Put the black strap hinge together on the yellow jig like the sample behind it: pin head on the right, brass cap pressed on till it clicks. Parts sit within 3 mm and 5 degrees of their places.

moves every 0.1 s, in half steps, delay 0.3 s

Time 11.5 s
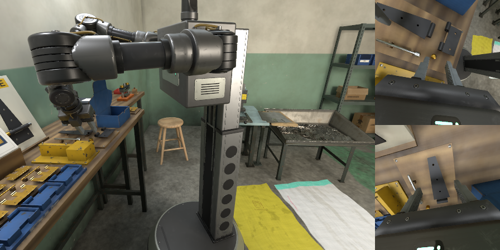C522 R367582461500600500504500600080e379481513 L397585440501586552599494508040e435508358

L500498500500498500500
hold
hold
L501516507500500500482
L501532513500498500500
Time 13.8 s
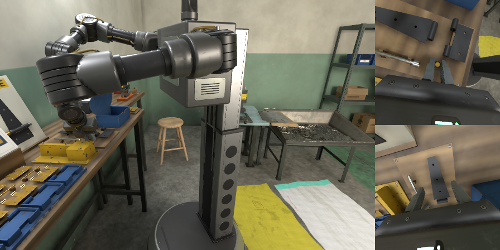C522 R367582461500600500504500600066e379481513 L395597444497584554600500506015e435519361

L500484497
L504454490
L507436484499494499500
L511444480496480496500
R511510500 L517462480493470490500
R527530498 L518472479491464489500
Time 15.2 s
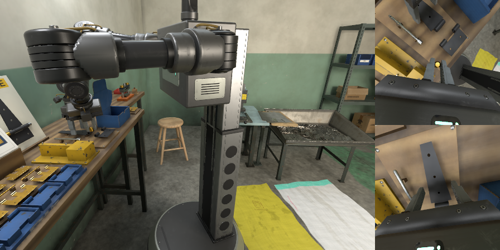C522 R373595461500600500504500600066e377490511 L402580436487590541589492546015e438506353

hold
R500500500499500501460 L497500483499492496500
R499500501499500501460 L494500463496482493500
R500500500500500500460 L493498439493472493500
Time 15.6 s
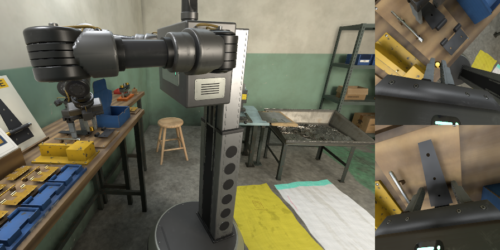C522 R374597461500600500504500600066e377492511 L403579435486591540587492549015e438506353

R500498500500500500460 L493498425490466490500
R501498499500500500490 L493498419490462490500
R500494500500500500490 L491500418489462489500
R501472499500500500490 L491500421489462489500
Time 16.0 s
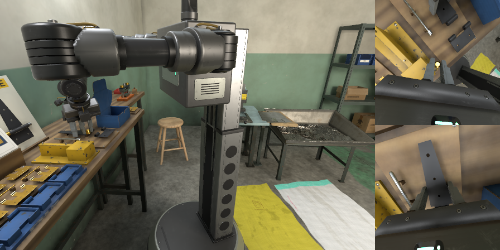C522 R373597461500600500504500600049e377492511 L402579427485592535579490560015e439505350

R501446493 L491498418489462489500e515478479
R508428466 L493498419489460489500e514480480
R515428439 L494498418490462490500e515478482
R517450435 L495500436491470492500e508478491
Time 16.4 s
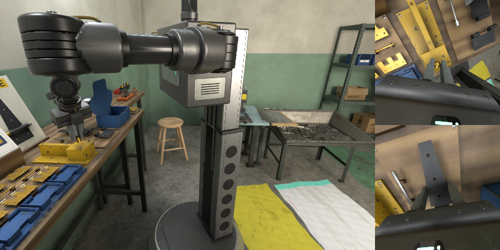C522 R373594461500600499504501600048e377491512 L400579411485596524560489580012e443502344

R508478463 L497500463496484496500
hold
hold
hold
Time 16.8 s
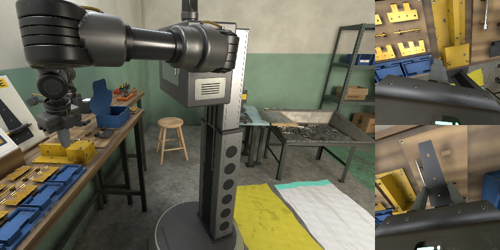C522 R376582450500600500504500600048e379482505 L398579396486598515539491592000e446498341

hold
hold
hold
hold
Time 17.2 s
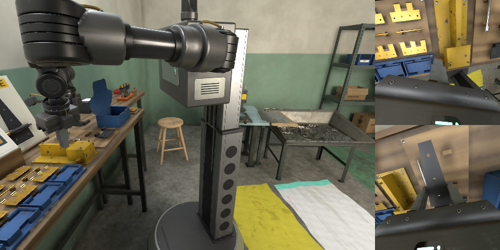C522 R376582451500600499504501600048e380482504 L398579397486598515538492592000e446497341

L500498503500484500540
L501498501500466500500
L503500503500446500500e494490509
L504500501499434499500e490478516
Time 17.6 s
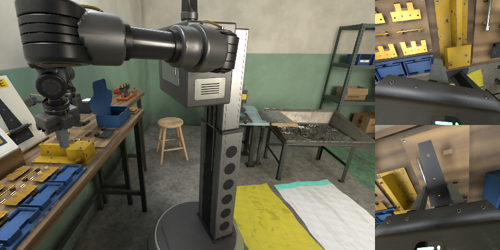C522 R376582450500600500504500600048e380482504 L398579396486598515538492592000e446497341

L504498501499428496500
L504498504499426496500e483472528
L504500504499426496500e482470533
L507500501499426493500e480462540
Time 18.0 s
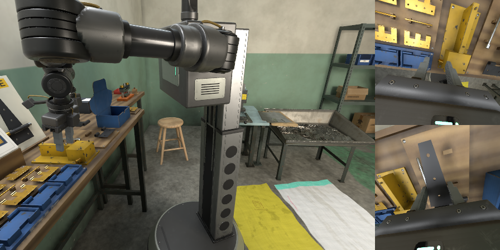C522 R376582450500600500504500600048e380482504 L399579396482598508501492600040e445495342

L508500503500426492500e482470538
L507498501503426492500e486470534
L507500504504428490500e487482530
L507500504504428490500e490480527
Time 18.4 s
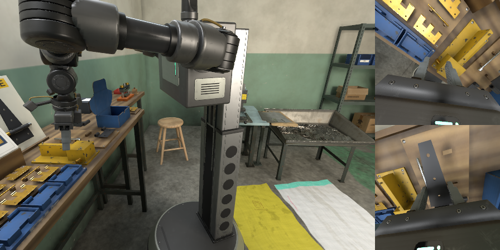C522 R376582450500600500504500600048e380482504 L400579397485599499451494587040e441490349

L509504506506428489500e492490520
L509506506507428490500
L510516507508436491500
L510528510510448493500
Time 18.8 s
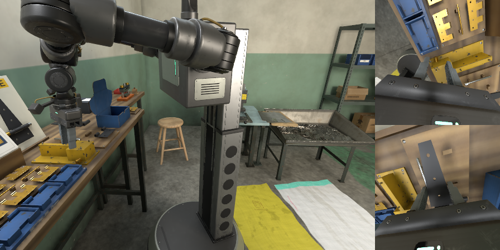C522 R376582450500600500504500600048e380482504 L401579398493600496415496553040e438486355

L507542507507468496500
L504546507
L503532503
hold
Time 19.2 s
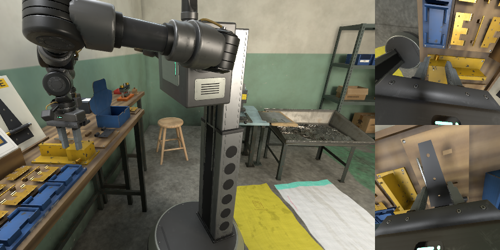C522 R376582450500600500504501600048e380482504 L403583399500600500401500514040e438489355

hold
hold
L501522504500494500482
L500542508500490500500
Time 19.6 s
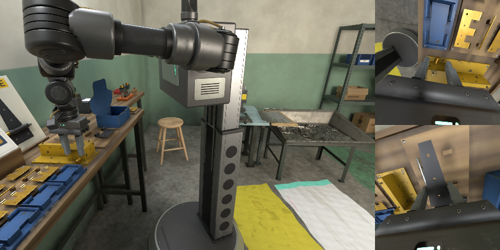C522 R376582450500600500504501600048e380482504 L403588400500600500401500512040e437494355

L500552508
L499544501
L500528500
hold
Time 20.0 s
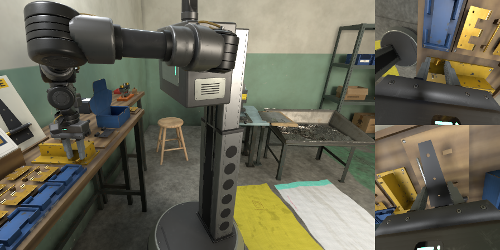C522 R376582450500600500504500600048e380482504 L403594401500600500400500508027e436498356

hold
hold
hold
L501500501500498500500
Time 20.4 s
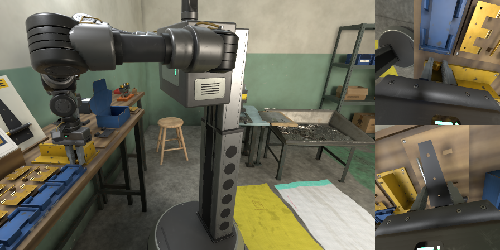C522 R376582450500600500504500600048e380482504 L403598401500600500400500507022e435502357

hold
hold
L500500500500500500478
hold
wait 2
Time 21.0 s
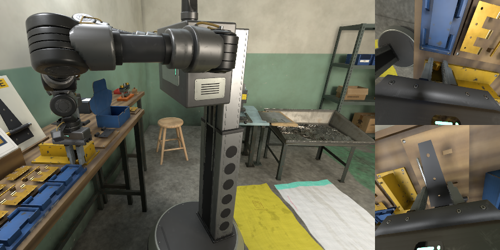C522 R376582450500600500504500600048e380482504 L403598401500600500400500507022e435502357

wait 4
L500496500
L500476500
R501496496 L500450500e504458496
R507490473 L500424494e508438494
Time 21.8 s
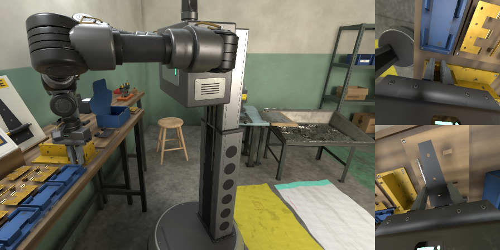C522 R376582450500600500504500600048e380482504 L403598401500600500400500507015e435502357

R512484448 L497412486e513430493
R518486416 L488424458e521428484
R521488399 L480446429500498500500e527442473
R522496390 L474466410500496500500e528464466
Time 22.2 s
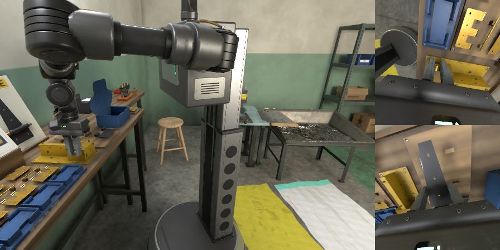C522 R376581447500600499504501600048e380482503 L403587400500600500400500507015e436495356

R522502392 L474478410500496500500
R521508402500500500500 L478484428
R517510424500500500500 L486488452500498500500
R511518455 L491492477
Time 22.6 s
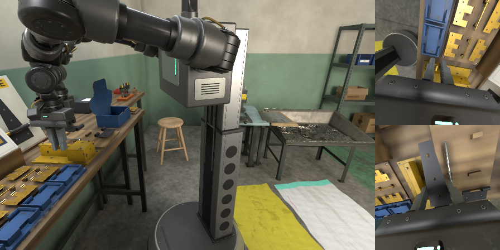C522 R380580428500600500504500600048e385482486 L398577386500600500400500505015e441484351

R504522482
R500518497
R499510501500500500500
R501506501
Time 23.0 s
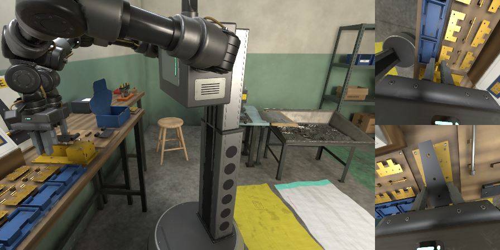C522 R383583414500600500504500600048e391487470 L396575378500600500400500504015e444483347

R501504501
hold
hold
R500498500
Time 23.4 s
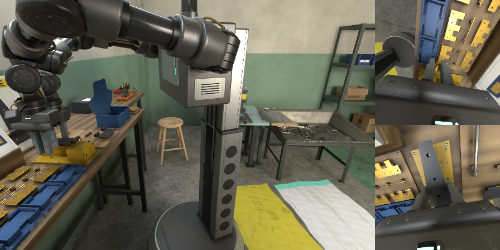C522 R383585414500600500504500600048e391489469 L396575378500600500400500504015e444483347

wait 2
R500500500
R501502501
R500506503499500499500
R500510503
R500512500
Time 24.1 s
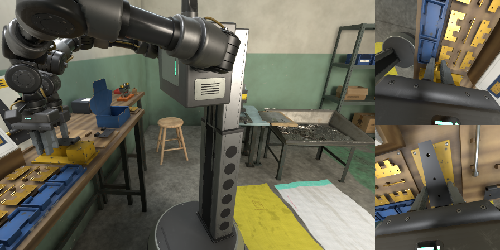C522 R383586414500600500504500600048e391489469 L396575378500600500400500504015e444483347

R500512500
hold
R501502501
hold
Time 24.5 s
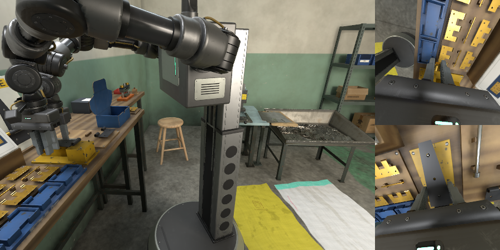C522 R383588414501600500504500600048e391491470 L396575378500600500400500504015e444483347

hold
R500502500501500499540
R500502500501500499540
R500502500500500500540
R500502500500500500540
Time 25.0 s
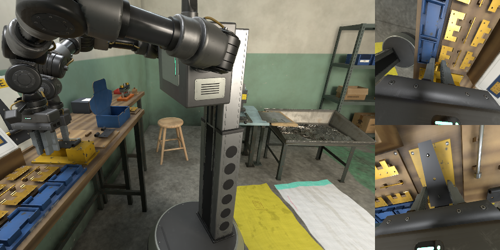C522 R383589414501600500504500600048e390492470 L396575378500600500400500504015e444483347

R500500500500500500536
hold
hold
hold
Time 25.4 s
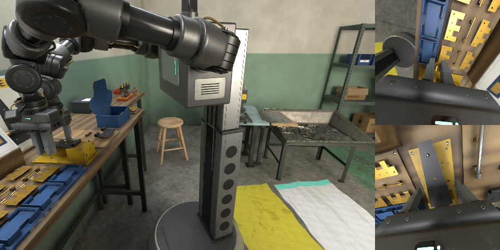C522 R383589414501600500504500600088e391492469 L396576378500600500400500504015e444483347

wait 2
R501482501
R503452506
R511440528
R527456566e476452564
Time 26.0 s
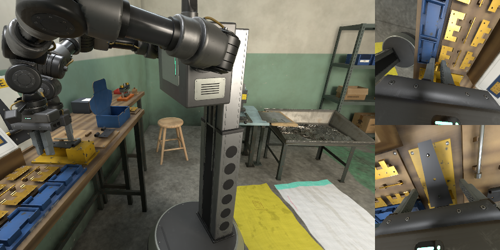C522 R383589414501600500504500600103e391492469 L396575378500600500400500504015e444483347

R541480597 L501498501
R544494612
R547502614500500500500
R547504612
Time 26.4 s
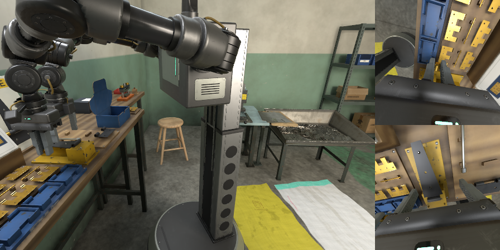C522 R387579422501600500504500600103e388484476 L396576378500600500400500504015e444483347

R549506613
R547510612503498500500
R539522592e488508555
R524540555e489524526
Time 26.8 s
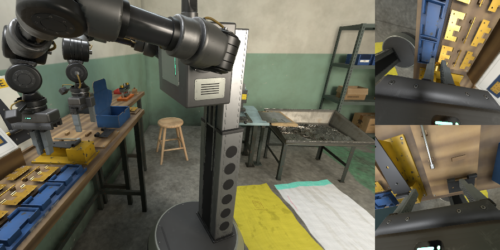C522 R396579444500600499504501600103e382481495 L396575378500600500400500504015e444483347

R510542521e492528506
hold
R500508500
hold
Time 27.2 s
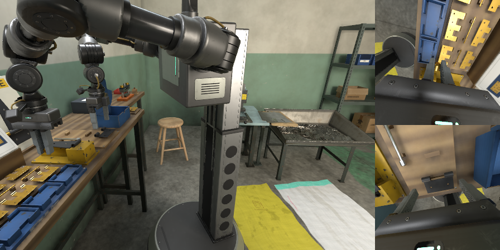C522 R402585460500600500503500600103e379483506 L396575378500600500400500504015e444482347

hold
hold
R500522497
R500544497499502499500
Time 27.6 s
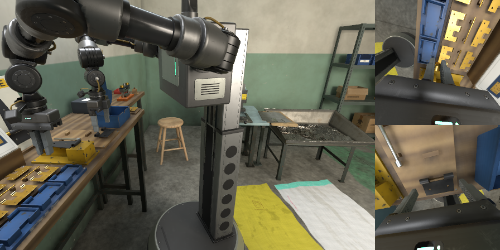C522 R402587460500600500503500600103e379486506 L396575378500600500400500504015e444483347

R501552499
R500544500
R501526501
hold
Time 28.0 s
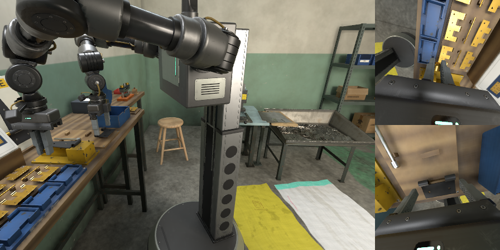C522 R402592460501600500504500600103e378489505 L396575378500600500400500504015e444482347

hold
hold
hold
R500500500499500501460
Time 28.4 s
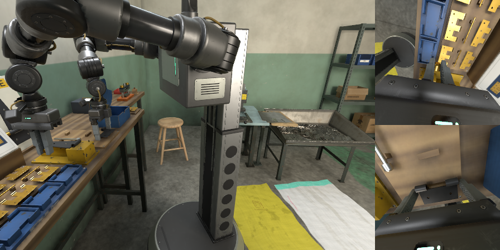C522 R403597460501600500504500600103e377495505 L396575378500600500400500504015e444482347

R500500500500500500460
R500500500500500500460
hold
hold
hold
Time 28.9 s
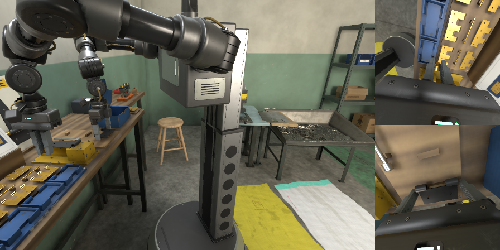C522 R402597460500600500504500600103e377495505 L396575378500600500400500504015e444483347

R500500500500500500460
R500500500500500500490
R500500500500500500490
R500500500500500500490
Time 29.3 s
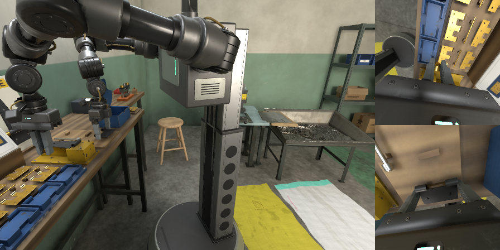C522 R402597460500600500504500600090e377495505 L396575378500600500400500504015e444482347

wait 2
R501482499
R500452494
R500426475
R500418443e520430463
R500428412
R498448391
R498472383
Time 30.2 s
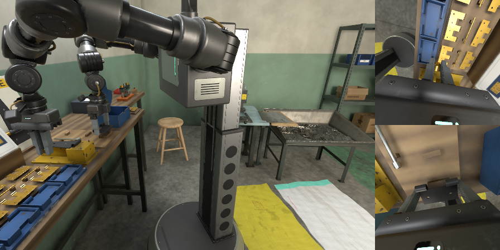C522 R402589458500600499504501600090e378489505 L396575378500600500400500504015e444482347

R497488378
R497500384
R498504388e542510406
R498512411
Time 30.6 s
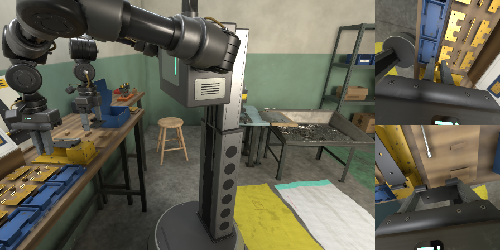C522 R402578438501600500504500600090e384480490 L396575378500600500400500504015e444482347

R497522443
R497526477
R499516496
R500506503
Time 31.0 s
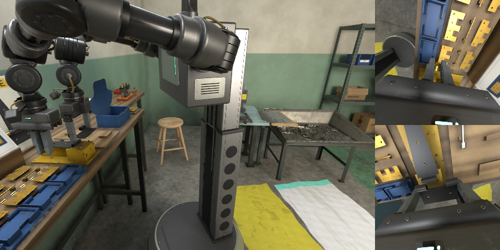C522 R401579416501600500504500600090e391483471 L396575378500600500400500504015e444482347

R501504501
R500504500
R500504500
R500502500
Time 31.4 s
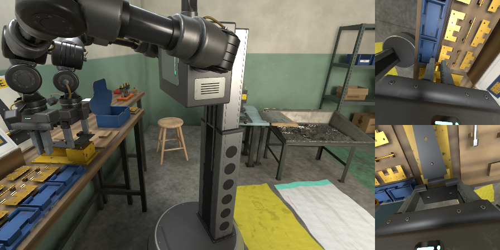C522 R401583414500600499504500600090e392486468 L396575378500600500400500504015e444482347

hold
hold
hold
R500502500
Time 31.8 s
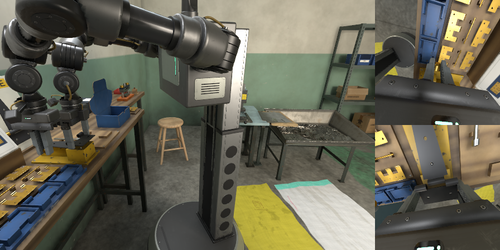C522 R401584413500600500504500600090e392486468 L396575378500600500400500504015e444482347

R500504500
R500506500
R500508500
R500512500
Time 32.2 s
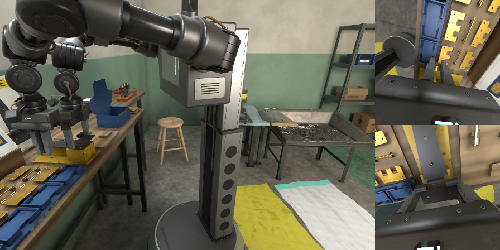C522 R401584413500600500504500600090e392487468 L396575378500600500400500504015e444482347

R500514500
R500516500
R500516500
R500510500
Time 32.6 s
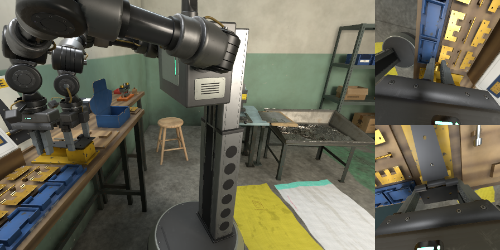C522 R401586413500600500504500600090e392488468 L396575378500600500400500504015e444482347

hold
hold
R500502500501500501510
R500502500501500501509
